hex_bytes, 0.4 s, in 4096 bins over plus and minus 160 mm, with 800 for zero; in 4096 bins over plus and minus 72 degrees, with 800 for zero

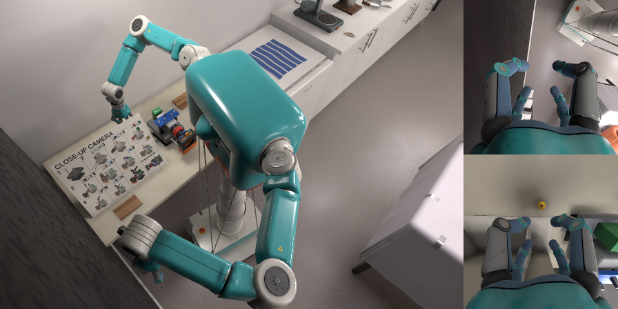R -474 1108 919, 0 100 0, 100 0 4, 46, tips 0 -29 123, 29 0 123, 0 30 123, -29 0 123. L -160 803 192, 0 100 0, -24 0 97, 53, tips 0 33 123, 33 0 123, 0 -33 123, -33 0 123. Base. Camera 2064, 4 83 56, 100 -4 0

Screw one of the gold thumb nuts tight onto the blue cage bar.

8147F8BF87FD8056BCA268008008008008008008008008008008008008008008008008008009478008008008008008008008008008008008008007FF801
